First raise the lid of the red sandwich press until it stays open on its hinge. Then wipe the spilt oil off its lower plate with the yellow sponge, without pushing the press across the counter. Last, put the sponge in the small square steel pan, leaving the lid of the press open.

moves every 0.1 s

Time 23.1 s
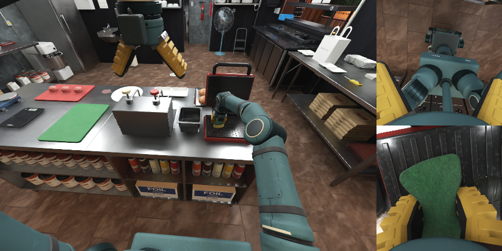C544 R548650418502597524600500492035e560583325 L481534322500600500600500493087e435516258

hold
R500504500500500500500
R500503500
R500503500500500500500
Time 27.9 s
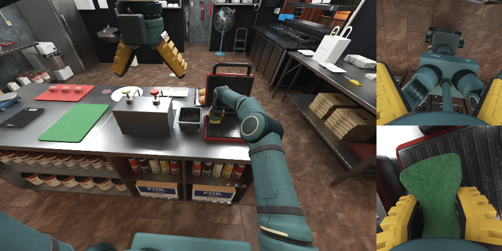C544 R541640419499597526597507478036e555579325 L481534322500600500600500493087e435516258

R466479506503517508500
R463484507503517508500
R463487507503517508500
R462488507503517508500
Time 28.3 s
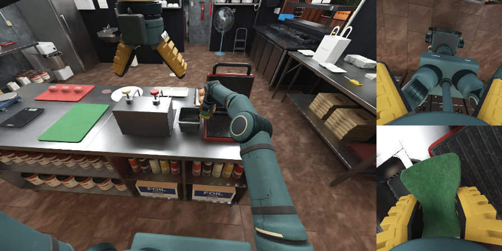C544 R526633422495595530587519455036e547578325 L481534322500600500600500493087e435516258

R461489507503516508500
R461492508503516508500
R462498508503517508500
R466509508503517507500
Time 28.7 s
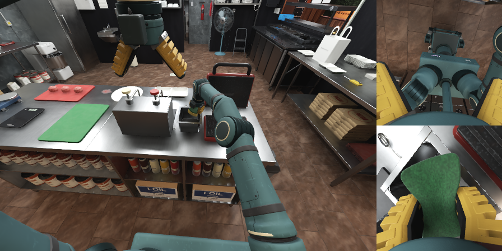C544 R510631425493593536571530437036e536583326 L481534322500600500600500493087e435516258

R470519509503517507500
R479530508503517508500
R488537507504517508500
R496539506504517508500
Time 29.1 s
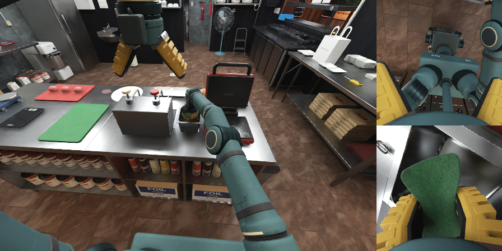C544 R503644428492591541551539423036e529592326 L481534322500600500600500493087e435516258

R499538505503516508500
R499534504502514507500
R499526503502510505500
R500517503502507503500
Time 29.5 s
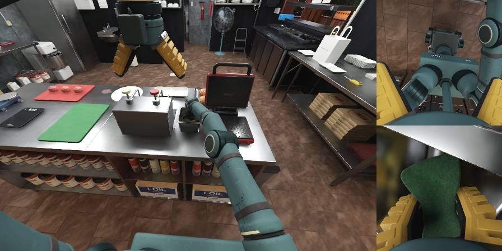C544 R502656430492589545533545417036e529598327 L481534322500600500600500493087e435516258

R501512501501505502500
R500506501501503501500
hold
R500500500
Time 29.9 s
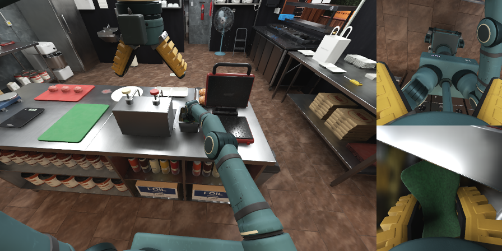C544 R502659430493588547529547416036e528600327 L481534322500600500600500493087e435516258

hold
R500500500500500500533
hold
R500500500
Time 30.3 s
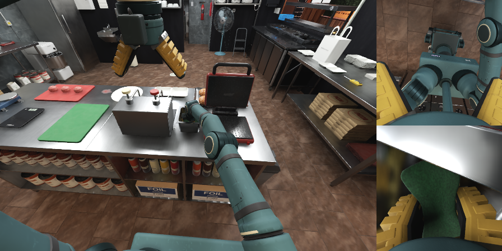C544 R502659430493588547529547416036e528600327 L481534322500600500600500493087e435516258

hold
hold
hold
hold
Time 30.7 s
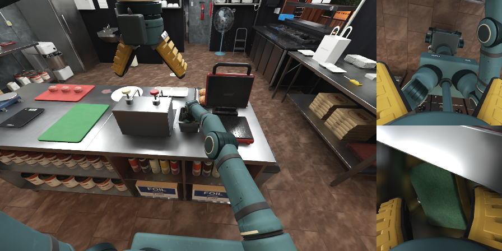C544 R503659430493588547529547416068e528600327 L481534322500600500600500493087e435516258

hold
R500498500
R500487498
R501473496
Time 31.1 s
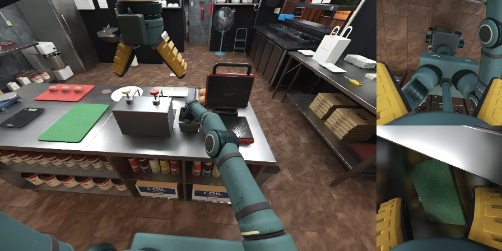C544 R503655429493588547529547417068e529598327 L481534322500600500600500493087e435516258

R501457494
R501451490
R503448483e516443489
R506454474
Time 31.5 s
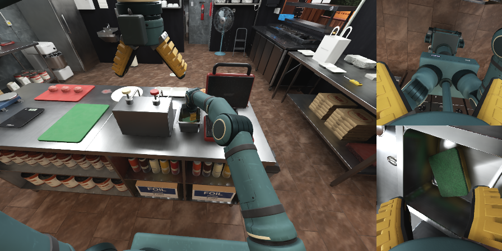C544 R504636424493588547529547417068e533578324 L481534322500600500600500493087e435516258

R508461463
R509470456
R509477454
R510481457
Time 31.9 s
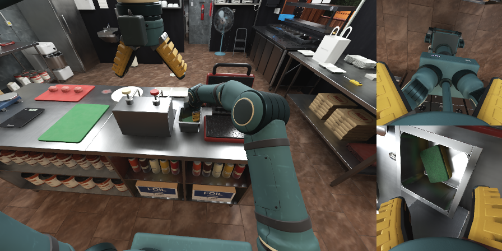C544 R507624407493588547529547417068e540553313 L481534322500600500600500493087e435516258

R509486464
R506489474
R503495486
hold
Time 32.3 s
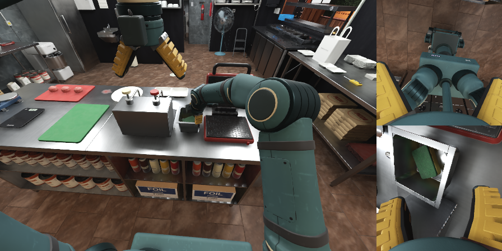C544 R510620398493588547529547417068e544542305 L481534322500600500600500493087e435516258

hold
hold
hold
hold
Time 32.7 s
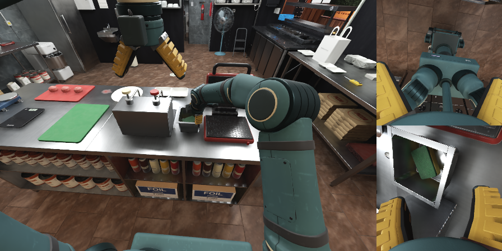C544 R510620398493588547529547416068e544542305 L481534322500600500600500493087e435516258

hold
hold
hold
hold
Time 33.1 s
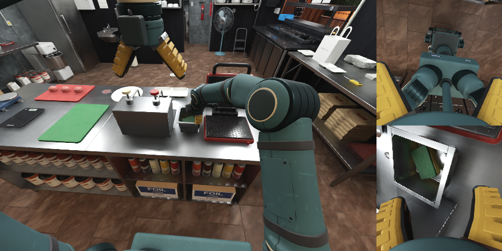C544 R510620398493588547529547416068e544542305 L481534322500600500600500493087e435516258

hold
hold
hold
hold
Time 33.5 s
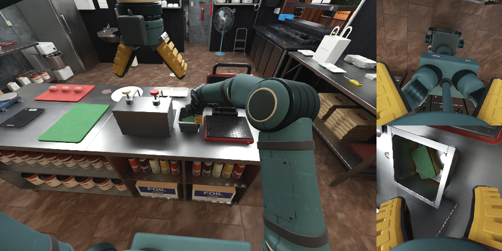C544 R510620398493588547529547416068e544542305 L481534322500600500600500493087e435516258

hold
hold
hold
hold
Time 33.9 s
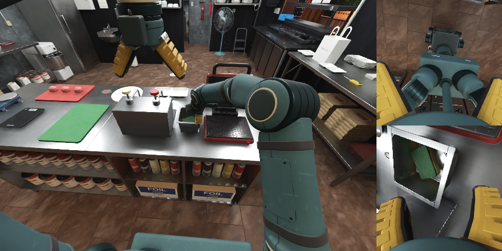C544 R510620398493588547529547416068e544542305 L481534322500600500600500493087e435516258

done
